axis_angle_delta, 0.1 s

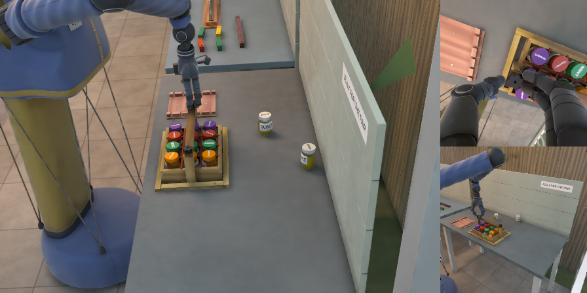R 580 -84 160, 0 0 -100, 52 -85 0, 32, tips 0 -28 177, 15 26 178, -15 27 178. Base. Camera 1214 -1734 1185, -25 78 -58, 96 27 -6

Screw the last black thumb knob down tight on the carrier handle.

position: -0.1 -0.2 0.1; rotation: 0.00 0.00 1.00 23.0; gripper: 2.7; thumb: 0.0 0.5 0.0; index: 0.0 -0.3 0.1; middle: 0.0 -0.4 0.0
base: 0.0 0.0 0.0
